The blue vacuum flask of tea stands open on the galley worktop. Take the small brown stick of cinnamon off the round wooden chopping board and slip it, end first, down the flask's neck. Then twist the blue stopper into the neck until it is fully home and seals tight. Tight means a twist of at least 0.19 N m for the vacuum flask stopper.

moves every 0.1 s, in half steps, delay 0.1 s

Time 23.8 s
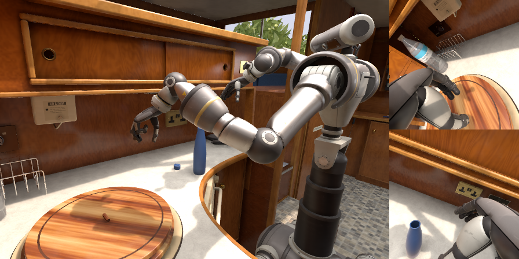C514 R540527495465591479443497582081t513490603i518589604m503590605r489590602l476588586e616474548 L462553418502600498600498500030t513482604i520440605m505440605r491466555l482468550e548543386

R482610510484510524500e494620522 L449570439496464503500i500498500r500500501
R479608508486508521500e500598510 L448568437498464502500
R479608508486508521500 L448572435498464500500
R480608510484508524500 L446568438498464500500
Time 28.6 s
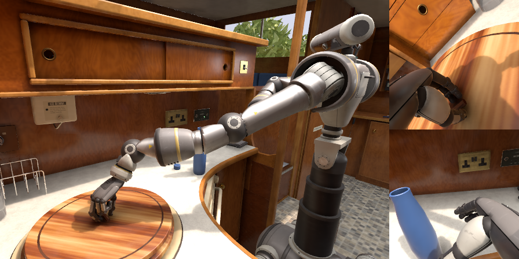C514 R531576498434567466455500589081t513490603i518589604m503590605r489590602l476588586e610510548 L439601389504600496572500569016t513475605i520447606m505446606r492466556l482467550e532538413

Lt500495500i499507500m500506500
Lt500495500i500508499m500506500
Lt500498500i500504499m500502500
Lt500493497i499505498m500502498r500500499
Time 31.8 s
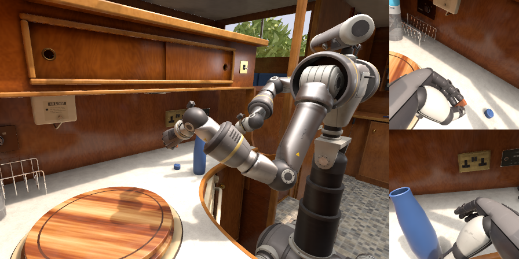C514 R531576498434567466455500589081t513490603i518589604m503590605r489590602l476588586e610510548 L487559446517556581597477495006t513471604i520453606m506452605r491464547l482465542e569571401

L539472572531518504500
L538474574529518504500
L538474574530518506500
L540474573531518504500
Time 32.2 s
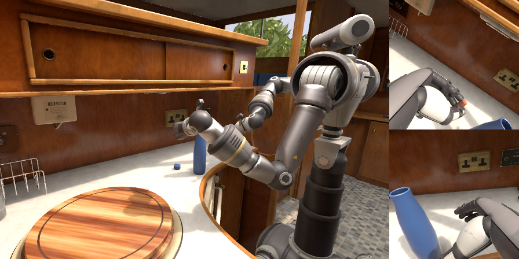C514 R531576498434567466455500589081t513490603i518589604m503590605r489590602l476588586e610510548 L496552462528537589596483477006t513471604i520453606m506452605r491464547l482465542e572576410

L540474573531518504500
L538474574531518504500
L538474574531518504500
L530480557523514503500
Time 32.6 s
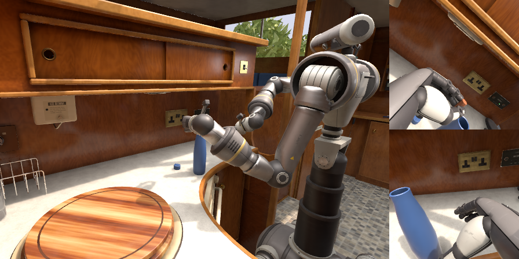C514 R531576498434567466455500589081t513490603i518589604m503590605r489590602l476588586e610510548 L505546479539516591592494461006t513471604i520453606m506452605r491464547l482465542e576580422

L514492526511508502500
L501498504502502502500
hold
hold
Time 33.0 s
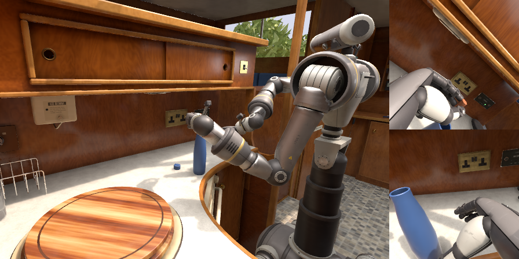C514 R531576498434567466455500589081t513490603i518589604m503590605r489590602l476588586e610510548 L508544484544510589590498456006t513471604i520453606m506452605r491464547l482465542e577581428

L507514515e512504498
L512528528e518506488
L509530525e517504482
L502526512e510500481
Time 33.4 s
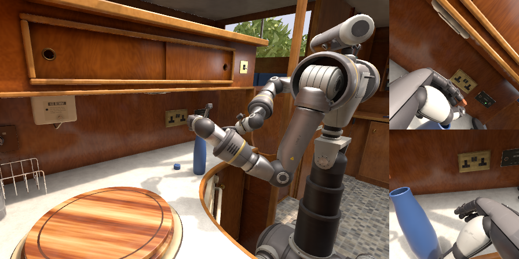C514 R531576498434567466455500589081t513490603i518589604m503590605r489590602l476588586e610511548 L510548488544510589590498456006t513471604i520453606m506452605r491464547l482465542e579582426

L501522504e507500484
L500522500e507500484
L500520500e506500491
L500518500
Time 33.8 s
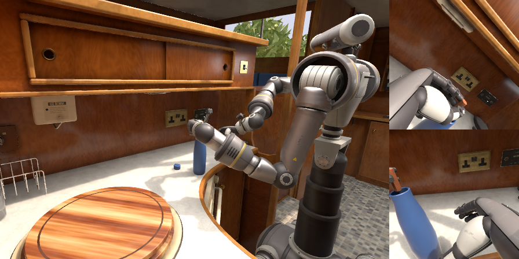C514 R531576498434567466455500589081t513490603i518589604m503590605r489590602l476588586e610510548 L510553489544510589590498456006t513471604i520453606m506452605r491464547l482465542e581582423

L500512500
hold
hold
hold
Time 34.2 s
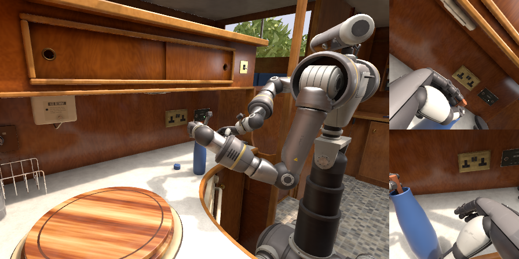C514 R531576498434567466455500589081t513490603i518589604m503590605r489590602l476588586e610510548 L510555489544510589590498456006t513471604i520453606m506452605r491464547l482465542e582582422

Lt501493498i499504499m500503498
Lt500499500i500501500m500501500
Lt500501500i500499500m500499500
hold
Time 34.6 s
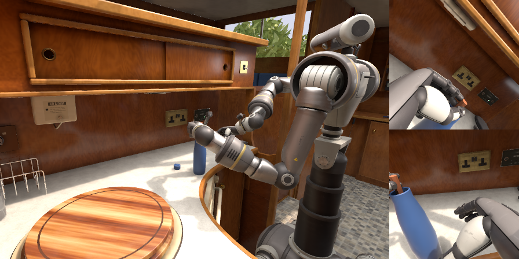C514 R531576498434567466455500589081t513490603i518589604m503590605r489590602l476588586e610510548 L510555489544510589590498456008t513473605i520452606m506451606r491464547l482465542e582582422

Lt500501500i500499500m500499500
Li500499500m500498500
Lt500505500i500495500m500495500
Lt500504500i500494500r500500501l500501501
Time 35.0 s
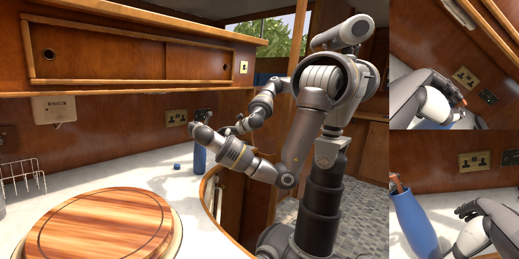C514 R531576498434567466455500589081t513490603i518589604m503590605r489590602l476588586e610510548 L510555489544510589590498456011t513474605i520451606m506450606r491464547l482465542e582582422

Lt500503500i500495500r500502505l500502504
Lt500499500i500497499r500501504l501503504
Lr500501506l501501505
hold
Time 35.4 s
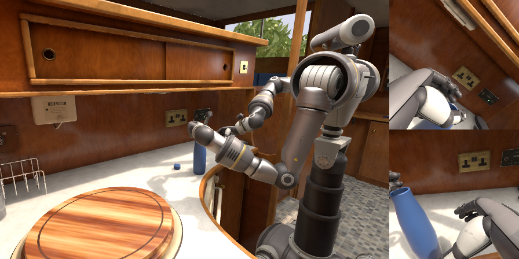C514 R531576498434567466455500589081t513490603i518589604m503590605r489590602l476588586e610510548 L510555489544510589590498456019t513477605i520446606m506446606r491466551l482467546e582582422

L493492485t500502500i500497500m500497500r500501504
L480476461t500506500i500494500m500494500r500500502l500500501
L472476455499504504500t500509500i500491500m500491500l500500501
L471492467495510513500t500511500i500490500m500489500l500500501
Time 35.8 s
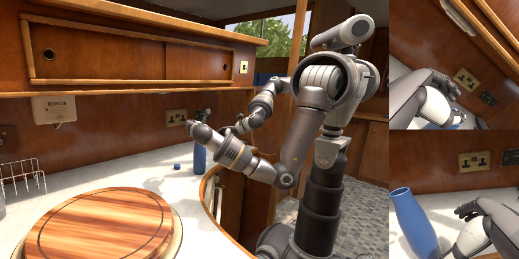C514 R531576498434567466455500589081t513490603i518589604m503590605r489590602l476588586e610510548 L507551484544510589590498456025t513479605i520441605m506442606r491466555l482467549e580581420

L471506488492516520500t500511500i500489500m500489500
L476514503491520524500t500509500i500491500m500491500
L480522510489522527500
L480526514488522529500
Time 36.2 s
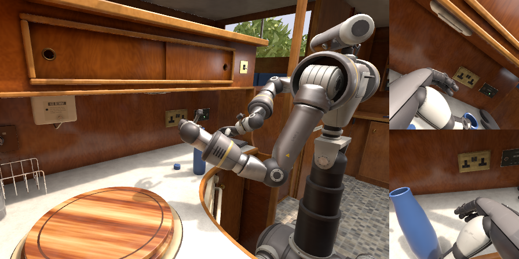C514 R531576498434567466455500589081t513490603i518589604m503590605r489590602l476588586e610510548 L502554482552523582583509444050t513491605i520429605m506429606r491466555l482467550e570577417

L479526515488522529500
L479526515489522527500
L480526514489522527500
L481526516490522529500
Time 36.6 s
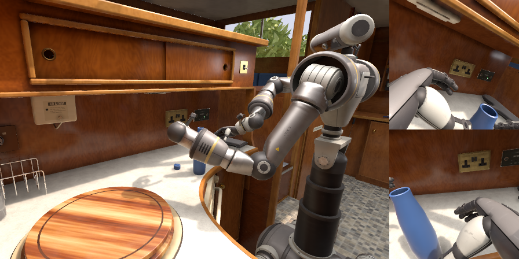C514 R531576498434567466455500589081t513490603i518589604m503590605r489590602l476588586e610510548 L497560484559542569568520430053t513493605i520428605m506428606r491466555l482467550e560571418

L481526516488522529500
L483526516487522527500
L485526515489522527500
L485526515490522529500
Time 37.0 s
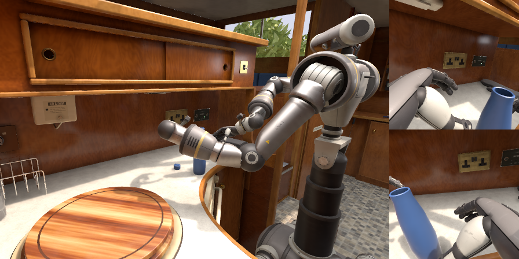C514 R531576498434567466455500589081t513490603i518589604m503590605r489590602l476588586e610510548 L493567488559560555550527417053t513493605i520428605m506428606r491466555l482467550e551565421

L485528515488522529500
L487528515488522529500
L487528517489522527500
L490528519489520527500
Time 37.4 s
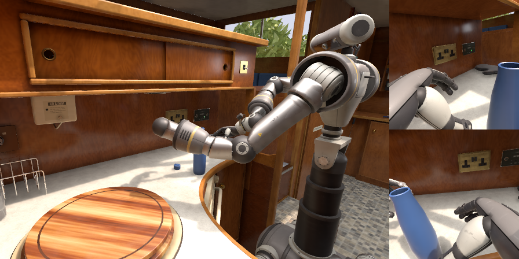C514 R531576498434567467455500589081t513490603i518589604m503590605r489590602l476588586e610510548 L490574491552576539528528408053t513493605i520428605m506428606r491466555l482467550e544560425

L491530516490520529500
L491530516490522529500
L491530516490522529500
L493530518487522527500
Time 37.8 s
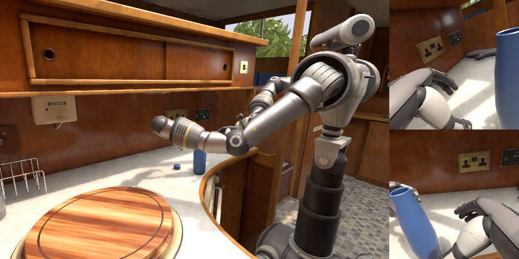C514 R531576498434567467455500589081t513490603i518589604m503590605r489590602l476588586e610510548 L487581494539589525507524403053t513493605i520428605m506428606r491466555l482467550e540556430

L495532517487522527500
L495532517490522529500
L495532517490522529500
L495532517490522529500
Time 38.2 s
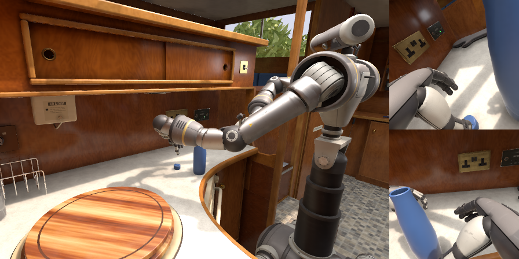C514 R531576498434567466455500589081t513490603i518589604m503590605r489590602l476588586e610510548 L486588497522597511486514402053t513493605i520428605m506428606r491466555l482467550e538553434

L495532515489522527500
L495532517489522527500
L497526513492516522500
L499512506496508511500
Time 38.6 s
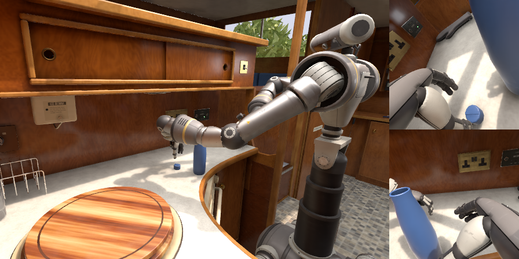C514 R531576498434567466455500589081t513490603i518589604m503590605r489590602l476588586e610510548 L484595501503600501468502405053t513493605i520428605m506428606r491466555l482467550e538552438

hold
hold
R476514495 L500516498
R453526489 L500532498
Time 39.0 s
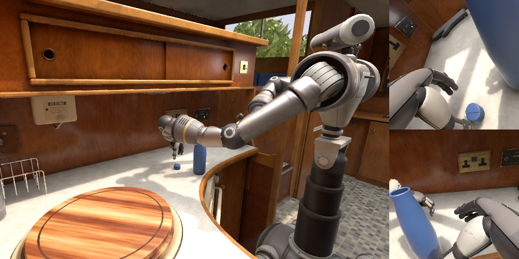C514 R530576498434567467455500589081t513490603i518589604m503590605r489590602l476588586e610510548 L484596501500600500466500406053t513493605i520428605m506428606r491466555l482467550e538552438

R447528482 L500540498
R451524482e485534466 L500538500
R458520482e489538468 L500530502
R462516483e489532468 L500520500
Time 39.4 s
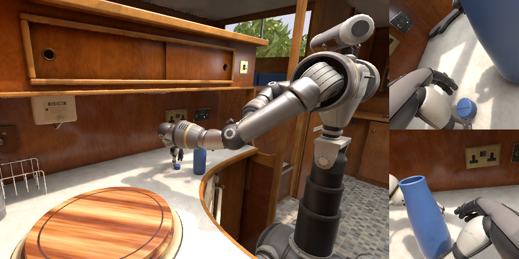C514 R519582495434567466455500589081t513490603i518589604m503590605r489590602l476588586e606517540 L484605501500600500466500406053t513493605i520428605m506428606r491466555l482467550e539553440

R465512481e490524469 L500516498
R470510484e492522471 L500518498500498500500
R477508488e495516476 L498518500
R484504491e497512484 L500516502
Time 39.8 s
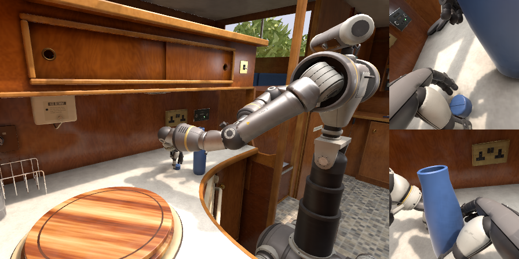C514 R511585491434567466455500589081t513490603i518589604m503590605r489590602l476588586e604523533 L483609500500600500466500406053t513493605i520428605m506428606r491466555l482467550e539554441

hold
R498500498
L500500500
hold
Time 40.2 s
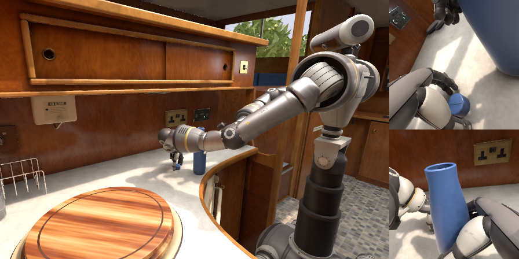C514 R510585490434567466455500589081t513490603i518589604m503590605r489590602l476588586e603525531 L484611501500600500466500406053t513493605i520428605m506428606r491466555l482467550e539554442

Rt500502501i500498501m500498500r500498500l500499501 L500500500t500499500i500502500m500502500
Rt500505501i500495501m500495500r500495500l500497502 Lt500496500i500506500m500505500
Rt500504501 Lt500492500i500509500m500509500
Rt500504500i500495500m500495500r500495500l500497502 Lt500489500i500511500m500511500
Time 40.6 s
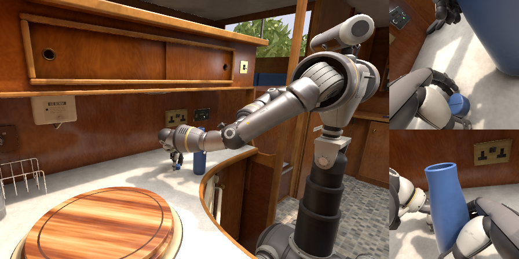C514 R510585490434567466455500589080t513493604i518585605m503586605r490586602l476586587e603525531 L484611501500600500466500406047t513491605i520431605m506431606r491466555l482467550e539554442

Rt500506500i500495500m500495500r500495500l500497502 Lt500489500i500511500m500511500
Ri500495500m500495500r500495500l500496502 Lt500490500i499511500m500511500
Rt500506500i500495500m500495500r500495500l500496502 Lt500495500i500508500m500504500
Rt500506500i500495500m500495500r500495500l500496502 Lt501492498i499502499m499504498
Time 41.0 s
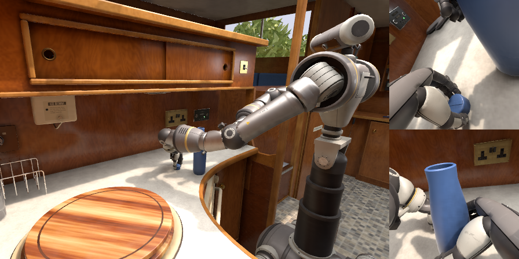C514 R510585490434567466455500589068t513499604i518579605m503581605r490581602l476581589e603525531 L484610501500600500466500406029t512483605i520442606m506441607r491466555l482467550e539554442

Rt500506500i500495500m500495500r500495500l501496502 Lt502482495i499504498m499507496r500500497l501500498
Rt500506500i500495500m500495500r500495500l501496502 Lt502476492i498508497m499510495
Rt500506500i500495500m500495500r500495500l500496501 Lt502478493
Rt500505500i500495500m500495500r500495500l500496501 Lt501477493i498513497m500513496r500500498l501500498
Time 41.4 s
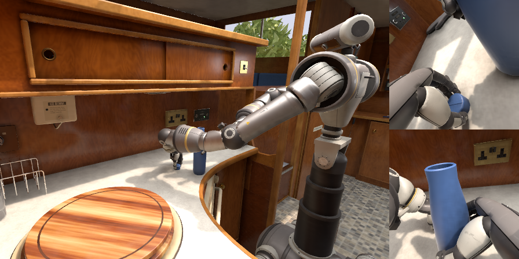C514 R510585490434567466455500589055t513506604i518573605m503575605r490574602l477577591e603525531 L484611500500600500466500406027t513481604i520441605m505441605r491466553l482467548e539554442

Rt499500500i500495500m500495500r500495500l500496500 Lt501478493r500500498
Rt500499500i500499500m500495500r499500500l500498499 Lr500500498l500500498
Rt500509500i500497500m500499500r500499500l499497499
Rt501520498i500493499m500498499r500499500 Lr500500498l500500498
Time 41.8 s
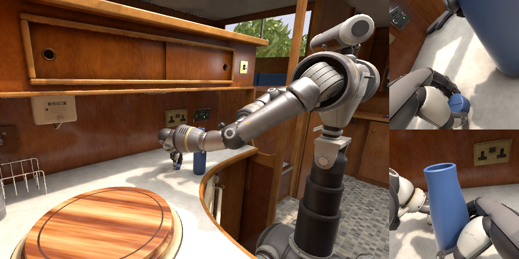C514 R510585490434567467455500589052t513505604i518570605m504570605r489572602l478569593e603525531 L484611501500600500466500406027t513481604i520442606m505442606r491466551l482467546e539554442

Rt502527496i500489499m500496499r500497500
Rt501524496m500494499
Rt501524496i500487499m500492499r500496500l500499500 Lr500499498l500499499
hold
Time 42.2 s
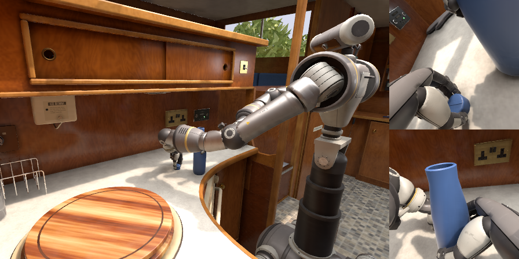C514 R510585490434567466455500589049t513509604i518570605m503572605r489573602l477567592e603525531 L484611500500600500466500406027t513481604i520442606m505442606r492466549l482467544e539554442

hold
Rt502529494i499484498m500491499r501495500 L500476500t502472490i499514496m499515494r500499499l500499499
Rt502531493 L500450498t502470489i498515495m499516493
Ri499484498 L502428491500490500500i498515495r500499499
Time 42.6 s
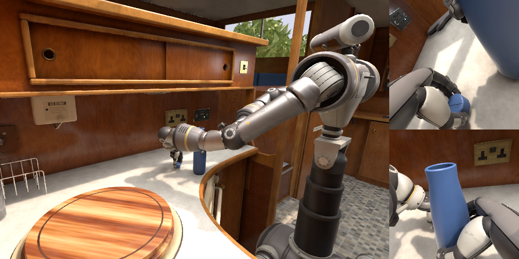C514 R510585490434567466455500589049t513509605i518569605m503571605r489572602l477567592e603525531 L484607501500600500466500406026t512481604i520442606m505442606r492465547l482465543e539554441

L507416486500476500500
L513406483500468500500
L514400481500464498500
L516400480500464498500
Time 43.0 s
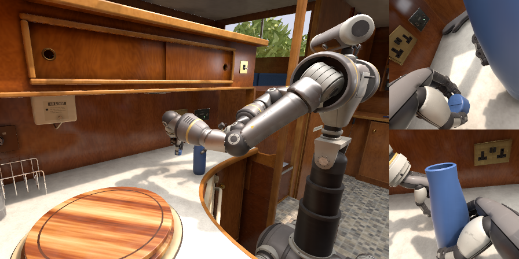C514 R510585490434567467455500589049t513509605i518569605m503571605r490572602l477567592e603525531 L485587497499600500485500401026t512481604i520443605m504442605r492464547l482465543e540556431

L520402479500464500500
L528404478500462500500
L534404479500462498500e503498475
L541404479500464498500e501496485
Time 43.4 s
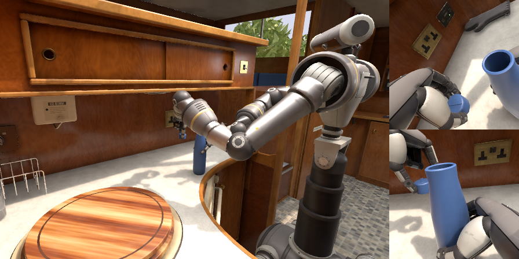C514 R510585490434567467455500589049t513509605i518569605m503571605r490572602l477567592e603525531 L491565492499600500514500401026t512481604i520443605m504442605r492464547l482465543e541556421

L543412483500464500500
L536438488500462500500
L525466495500462498500
L516482499500464498500
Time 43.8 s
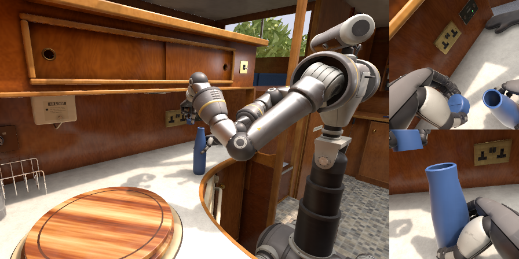C514 R510585490434567467455500589049t513509605i518569605m503571605r490572602l477567592e603525531 L499549489499600500541500409026t512481604i520443605m504442605r492464547l482465543e541555418

L511490502500464500500
L509494502500464500500
L509494502500464500500
L509492502500462500500e493492497
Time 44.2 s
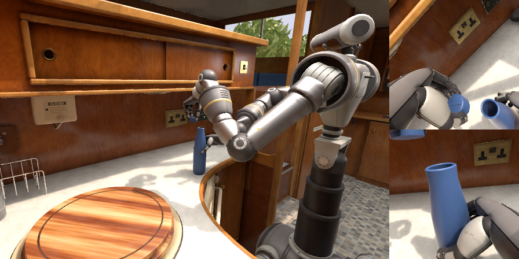C514 R510585490434567467455500589049t513509605i518569605m503571605r490572602l477567592e603525531 L502547489500600500565500424026t512481604i520443605m504442605r492464547l482465543e542556419

L511494502500462500500e484476483
L510494500500464500500e479468478
L510494500500464500500e478466482
L511494502500464500500e477464488
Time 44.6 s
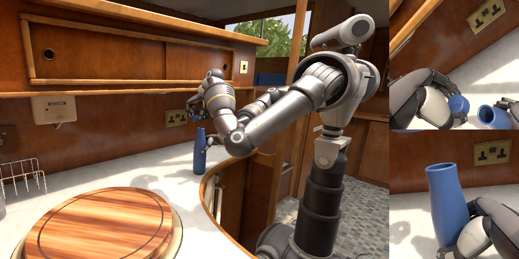C514 R510585490434567467455500589049t513509605i518569605m503571605r490572602l477567592e603525531 L504545489500600500584500446026t512481604i520443605m504442605r492464547l482465543e539552417

L511496502500464498500e476464495
L511496502500462498500e478466501
L511494502500462500500e479466506
L511494502500464500500e480470512
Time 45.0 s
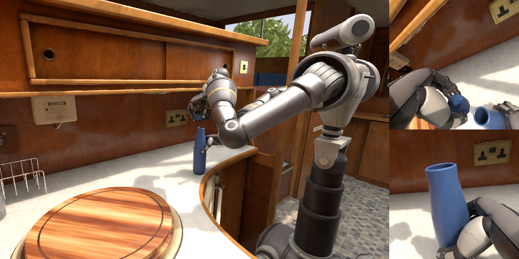C514 R510585490434567467455500589049t513509605i518569605m503571605r490572602l477567592e603525531 L507544490500600500596500472026t512481604i520443605m504442605r492464547l482465543e534544416

L511494504500464500500e473450506
Rt500531492i499483497m501490498 L511494506500464500500e462414496
L511494502500462500500e464398493
L512494500502462500500e472400502
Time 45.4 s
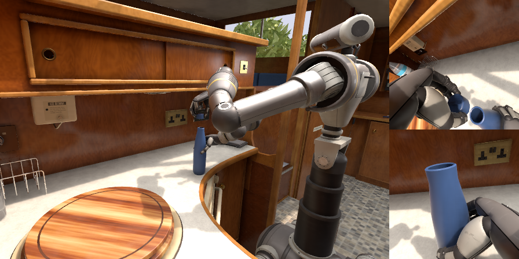C514 R510585490434567467455500589048t513509605i518569605m504571605r490572602l477567592e603525531 L509543491500600500600500500026t512481604i520443605m504442605r492464547l482465543e528531417

L510496500502466498500e479414508
L504498499500478498500e488446511
hold
hold
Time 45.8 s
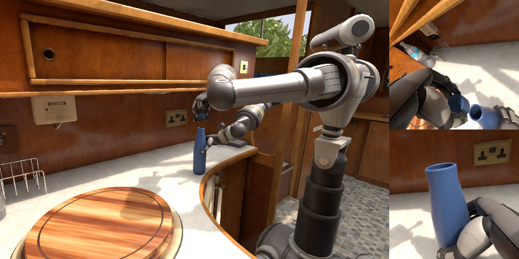C514 R510585490434567467455500589048t513509604i518569605m504571605r490572602l477567592e603525531 L511542491500600500598500521026t512481604i520443605m504442605r492464547l482465543e523514418

hold
L502516502e501498496
L500532502e501496496
L500538502e501502494
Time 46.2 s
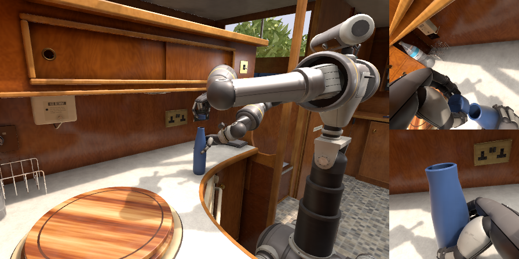C514 R510585490434567467455500589048t513509604i518569605m504571605r490572602l477567592e603525531 L511545491500600500598500520026t512481604i520443605m504442605r492464547l482465543e523513418

L500536502e502508498
L500526502
L500516500
L500510500
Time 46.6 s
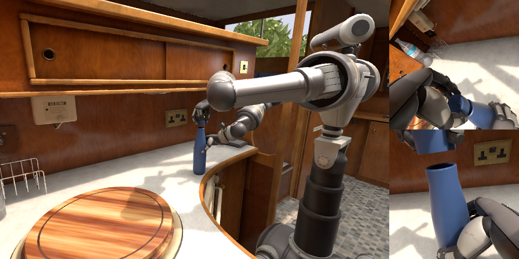C514 R510585490434567467455500589048t513509604i518569605m504571605r490572602l477567592e603524531 L511552491501600500598500520026t512481604i520443605m504442605r492464547l482465543e523514417

L500510500
L500510500
L500508500
hold
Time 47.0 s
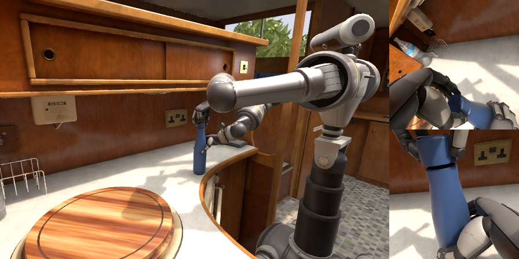C514 R510585490434567466455500589048t513509604i518568605m504571605r490572602l477567592e603524531 L511554491500600500598500520026t512481604i520443605m504442605r492464547l482465543e523515417

hold
L500504500500540500500t502469488i498516495
L500504500500582500500t502468487
L501502496500598500500
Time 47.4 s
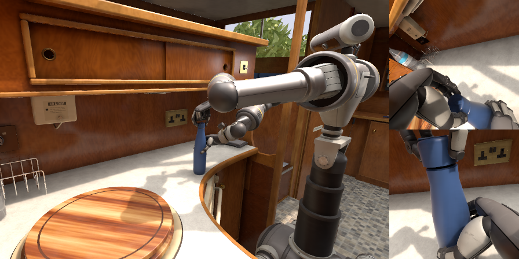C514 R510585490434567466455500589047t513510604i518568605m504571605r490572602l477567592e603524531 L511554491500600500600500499026t512481604i520443605m504442605r492464547l482465543e524514414

L500504498500598500500i498517494
L500504500500598500500
L500504498502598500500
L497502496502592500500
